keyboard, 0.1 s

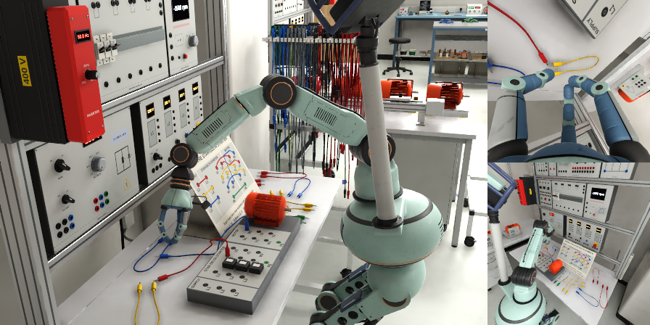R -237 736 1297, -16 86 -48, -17 -51 -84, 19, tips 0 -34 147, 7 4 147, -9 5 147. Base. Camera 881, -1 36 93, 100 3 0

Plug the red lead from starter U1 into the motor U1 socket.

> a4 f9 s1 i4 q6 j2 x1
